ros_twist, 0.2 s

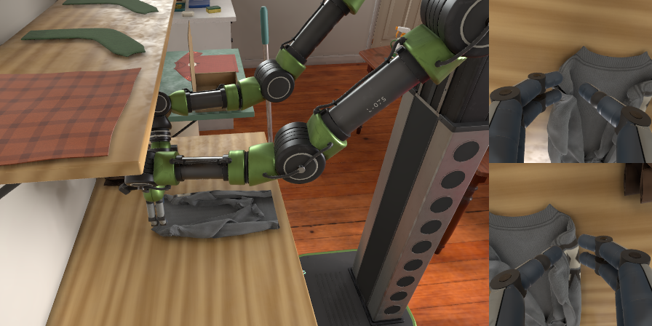R 659 -73 74, 2 0 -100, 0 -100 0, 18, tips 0 -18 145, 12 17 147, -12 17 147. L 667 69 72, 0 0 -100, 0 -100 0, 18, tips 0 18 145, 12 -17 147, -12 -17 147. Base. Camera 503 767 784, -8 -78 -61, -99 11 -1

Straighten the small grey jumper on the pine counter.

right_twist: {linear: {x: 0.022, y: 0.003, z: -0.008}, angular: {x: 0.00, y: 0.02, z: 0.00}}
right_gripper: {position: 0.018}
right_thumb: {thumb_x: 0.000, thumb_y: 0.000, thumb_z: 0.000}
right_index: {index_x: 0.000, index_y: 0.000, index_z: 0.000}
right_middle: {middle_x: 0.000, middle_y: 0.000, middle_z: 0.000}
left_twist: {linear: {x: 0.004, y: -0.001, z: -0.005}, angular: {x: 0.01, y: 0.04, z: 0.00}}
left_gripper: {position: 0.018}
left_thumb: {thumb_x: 0.000, thumb_y: 0.000, thumb_z: 0.000}
left_index: {index_x: 0.000, index_y: 0.000, index_z: 0.000}
left_middle: {middle_x: 0.000, middle_y: 0.000, middle_z: 0.000}
cmd_vel: {linear: {x: 0.000, y: 0.000}, angular: {z: 0.00}}
